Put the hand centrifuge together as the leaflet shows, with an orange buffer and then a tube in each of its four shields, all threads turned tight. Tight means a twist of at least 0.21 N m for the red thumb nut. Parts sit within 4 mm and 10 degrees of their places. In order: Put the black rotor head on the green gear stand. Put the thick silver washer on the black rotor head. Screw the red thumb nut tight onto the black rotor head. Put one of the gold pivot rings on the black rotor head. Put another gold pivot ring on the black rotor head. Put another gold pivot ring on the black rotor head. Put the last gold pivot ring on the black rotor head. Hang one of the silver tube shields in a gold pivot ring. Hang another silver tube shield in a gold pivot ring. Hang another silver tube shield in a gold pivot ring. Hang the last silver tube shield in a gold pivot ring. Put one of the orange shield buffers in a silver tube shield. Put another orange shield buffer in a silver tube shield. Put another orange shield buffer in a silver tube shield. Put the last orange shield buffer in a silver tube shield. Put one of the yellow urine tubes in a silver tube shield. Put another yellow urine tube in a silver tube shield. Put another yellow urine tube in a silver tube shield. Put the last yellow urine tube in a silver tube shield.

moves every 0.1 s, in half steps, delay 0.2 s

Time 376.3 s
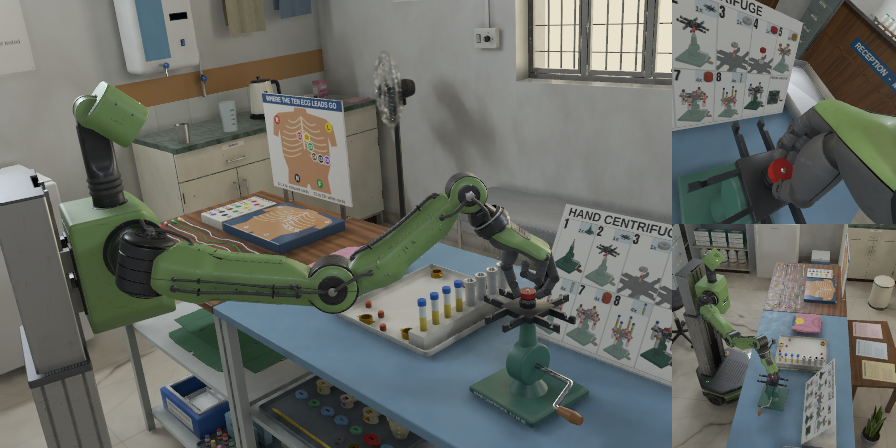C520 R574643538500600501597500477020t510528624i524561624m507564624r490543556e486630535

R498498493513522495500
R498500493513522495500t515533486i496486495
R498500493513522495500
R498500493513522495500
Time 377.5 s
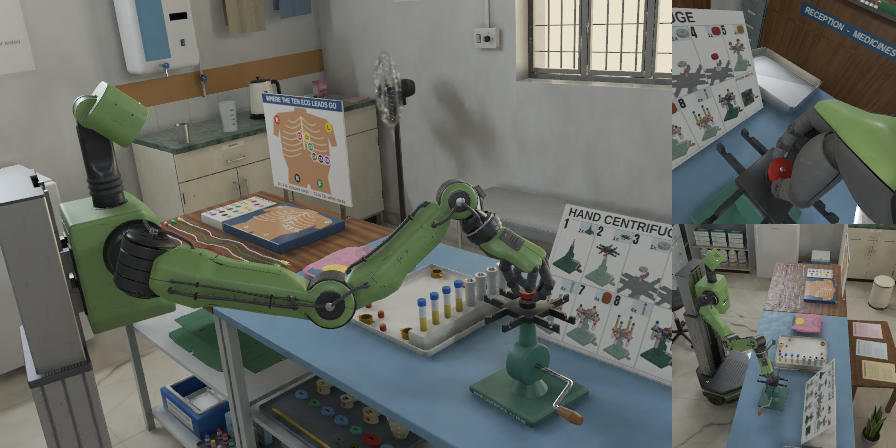C520 R574643537513597520583500445020t512528623i525562625m506564624r490543556e484636532

Rt513526490i497487495m499488495
R499498499t504509498i499495499m500496499
R500498500500500500500t498500500i501500500m500502500
R500494500t499499500i501502500m500504500
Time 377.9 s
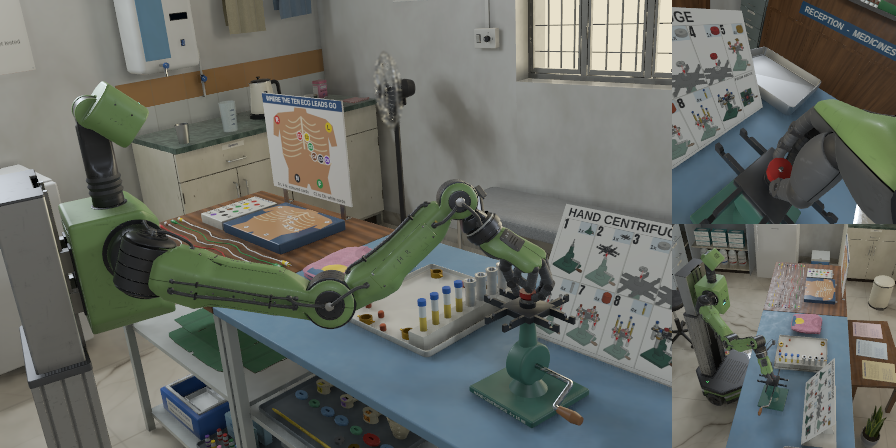C520 R574643537513597520583500444021t513527624i524563625m506562624r490543556e485636532

R499482501500498500500t500498500i501503500m500504500
R497470500500496500500t501497499i500504500m500505500
R499464499500496500500t502495500i500507500m500505501r500498504
R500466500500496500500t502496500i499506500m500504501r500497506
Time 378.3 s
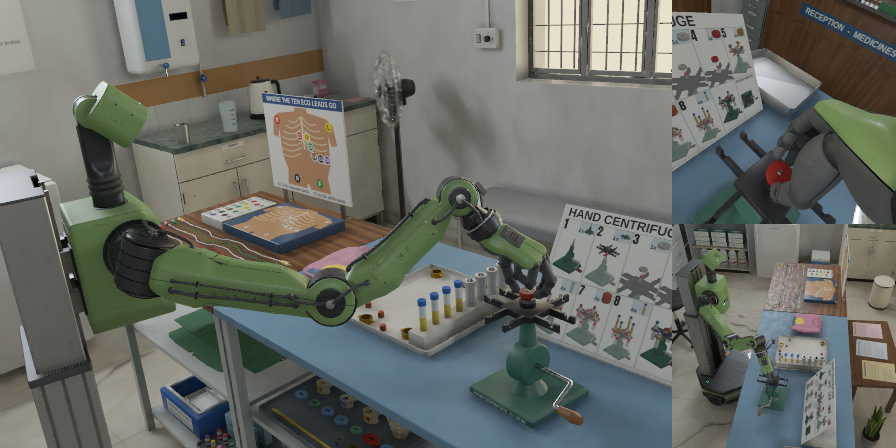C520 R574640537513597520584500446028t512524624i525566625m506567624r490543556e485634532

R500478500t502498501m500503501r500498508
hold
Rt501501500r500500504
Rt501501500
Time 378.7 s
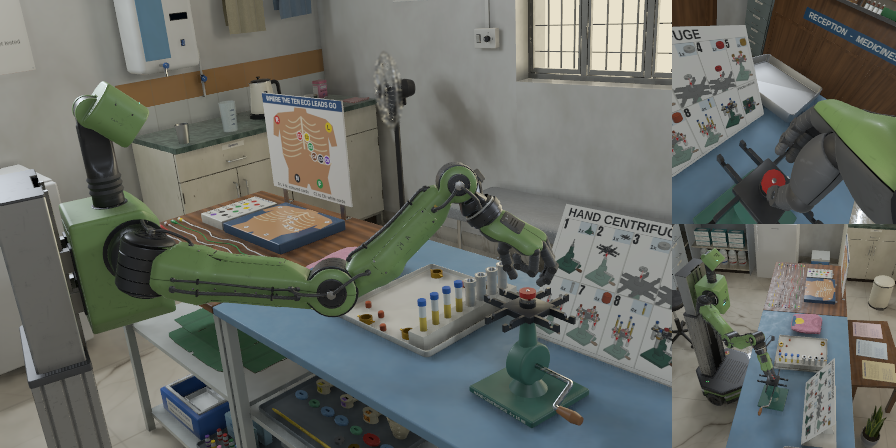C520 R574635537513597521585500447037t514520624i524572625m506572625r490540564e486631533

R500502500499496501500t501501500
R501510501488482508500r500500501
R502522504476464511500
R503530506469454513500
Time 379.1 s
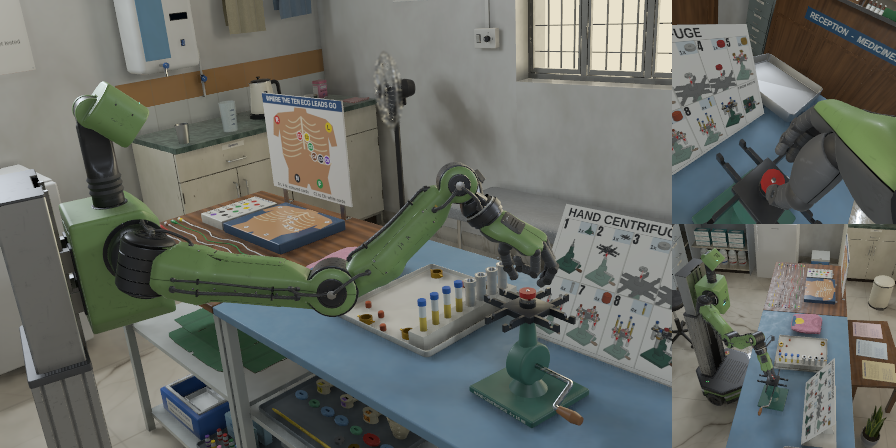C520 R574636537510598518587500451036t515521624i524572625m506572625r490540566e486630533

R502532507468452511500
R502524507469454507500
R500518506471456506500
R500510506470458503500
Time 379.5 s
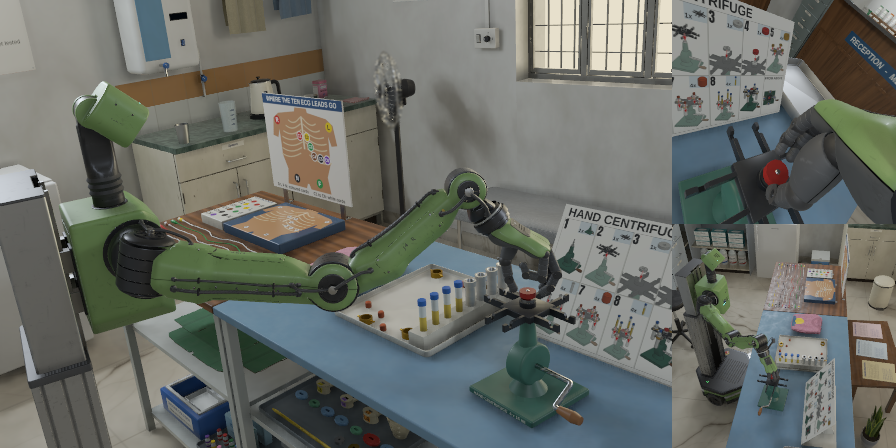C520 R574642537500600498598500482036t515521624i524572625m506572625r490540566e486629535

R499504507470460500500t500504500i500496500m500495500
R498502509472462499500t500505500i500495500
R499500507473466497500i500495500m500495500
R499500504483478498500t500504500i500495500m500495500
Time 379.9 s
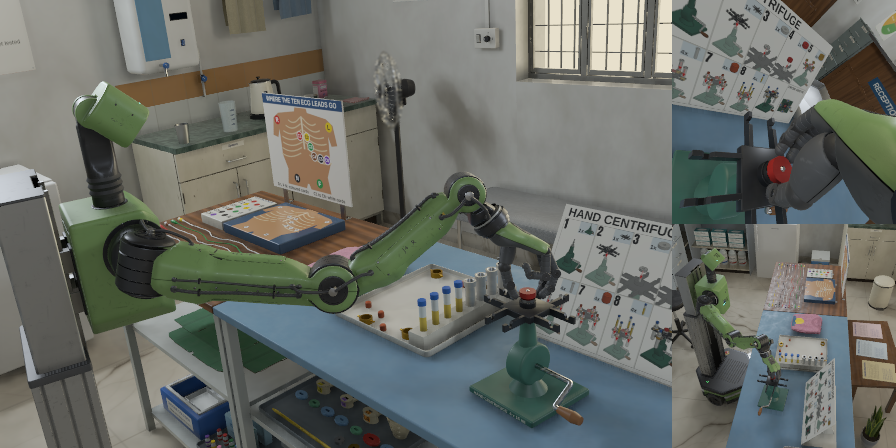C520 R574643537502598479600500508032t515523624i524570625m506569626r490540566e486631536

Rt500499500i500495500m500495500
Ri500495500m500494500
Rt500508498i499497499m500497498
Rt502522494i498491497m499491495r500500498
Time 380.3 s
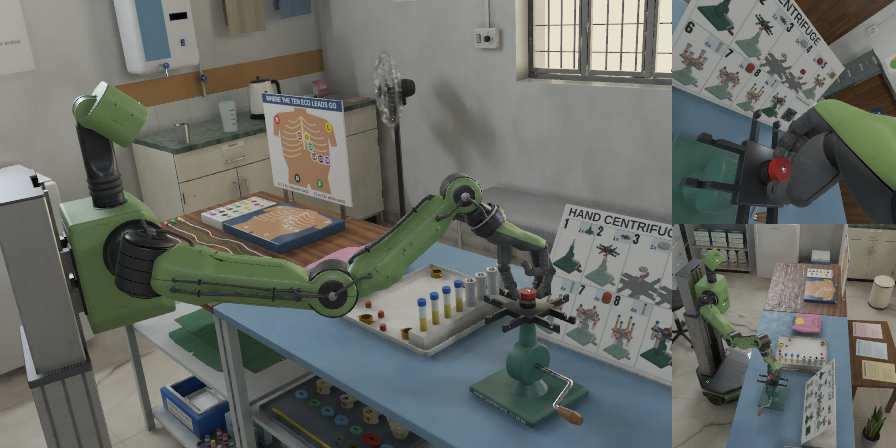C520 R574643538506595470598500521025t515525624i524565626m506564626r490540566e486633536

R497498497503502500500t503534487i497485494m499486492r500500497
R500498497510514501500t504535485i498483493m499484492r500500497
R501496496520524502500t504534486i498482493m500483492r500500497
R503496494526532502500t505534486r500500497
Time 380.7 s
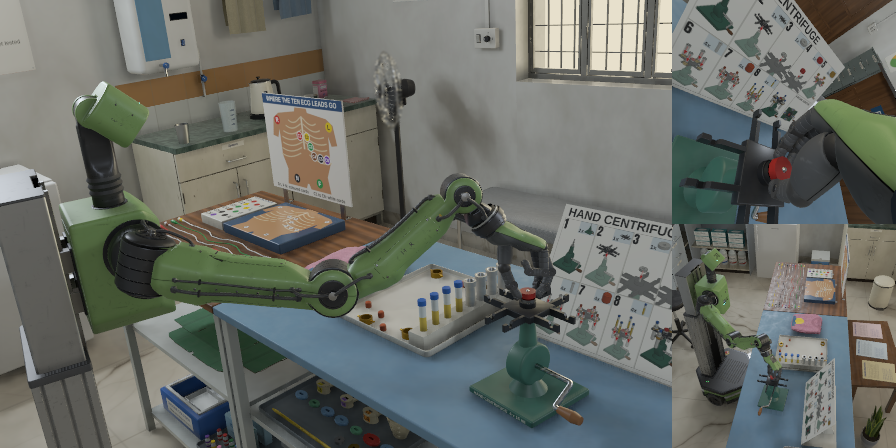C520 R574644538505596471598500519021t514528624i523564625m506563625r490540564e486633536

R501496493526534502500t507534486r500500497
R500496494525536499500t508535485i496484494m498484493r500500497
R500496494525538496500
R498498493527542494500t511536485i497486494r500501497
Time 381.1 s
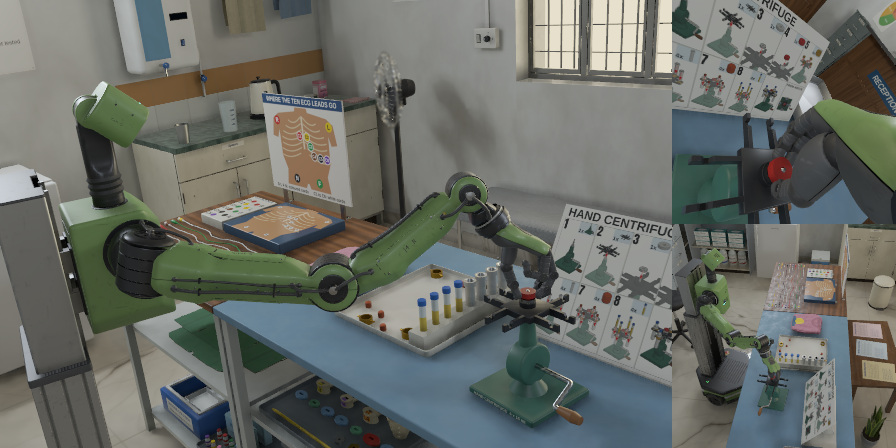C520 R574643537499599487600501497020t511527624i525562625m508563624r490540560e486630536

R497498492527542494500
R497498492525542493500t516536485m498483493
R495498490525542490500t518535485m498482492r500501499
R494498492524542489500
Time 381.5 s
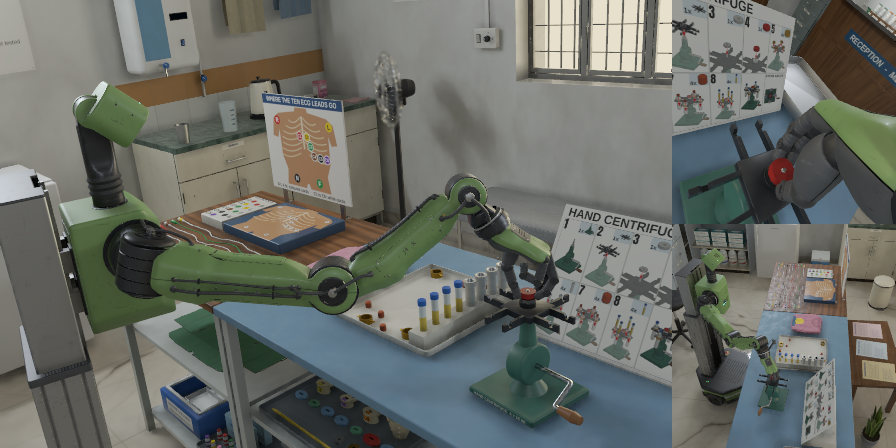C520 R574643537502600505595500470019t505528623i524560624m507563625r490541557e486631535

R494500495522538488500t520536485i496486495r500502499
R496500496514524491500
hold
hold
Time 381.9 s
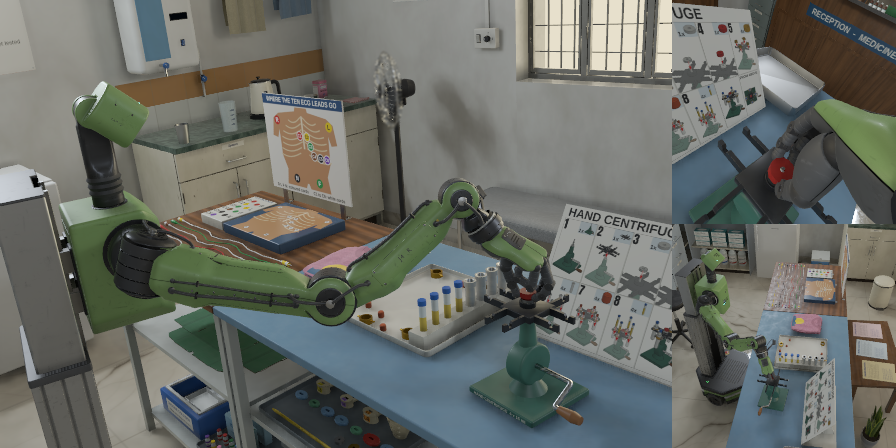C520 R574643537512597519584500446019t510528624i525561625m505563625r490543556e485635532

Rt513527490i497488495m501487495
R498500496t504510498i499496499m500495499
Rt500499500i500501500m500501500
Rt500498500i500502500m499502500
Rt501497500i500503500m500503500
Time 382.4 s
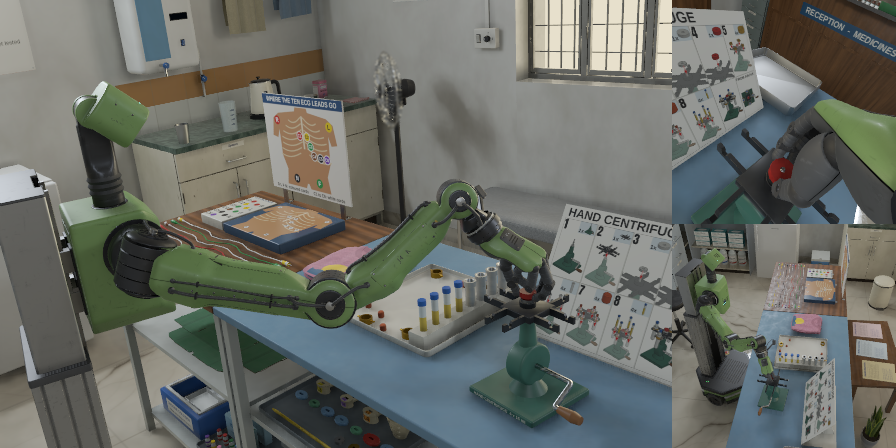C520 R574643537513597520583500445021t510527624i525562625m505564625r490543556e485636532

Rt501497500i500504500m500504500
R499500501t502494500i499508500m501506500r500498504
Rt503496500m501505500r500497506
Rt503498500r500497507
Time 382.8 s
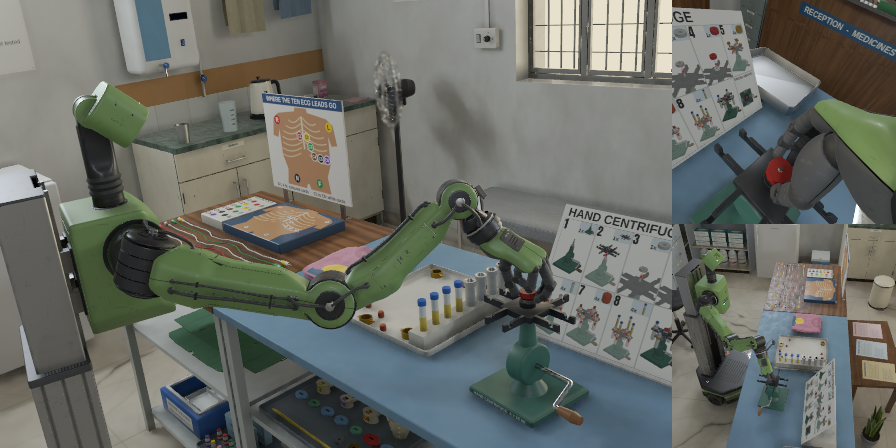C520 R574643537514597520583500444031t511522624i525568625m505569625r490543556e484636532

Rt502501500r500499506
Rr500500504
Rt501501500
Rr500500501
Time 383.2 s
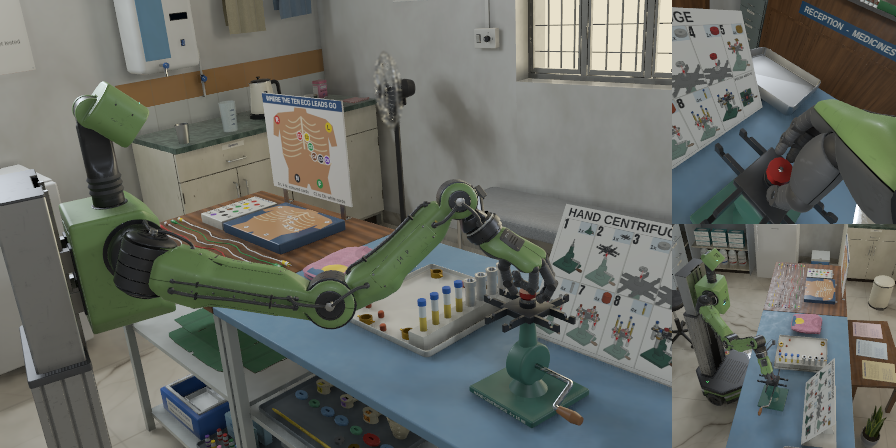C520 R574643537513597520583500444036t514521624i524572625m506572625r490540565e485636532

Rr500500501
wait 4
R499500499
hold
hold
hold
R500482500
R500464500500496500500
R500458500500494500500
